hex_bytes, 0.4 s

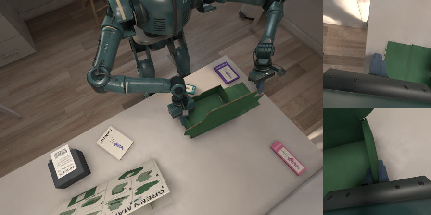R 88 811 299, 19 90 -40, -90 0 -43, 9. L 470 805 460, 20 88 -43, -90 0 -43, 0. Base. Camera 836, -2 91 42, 100 2 0

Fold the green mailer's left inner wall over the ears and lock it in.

8048057EB896804856FFF7AD83A842800800800FFB800800800
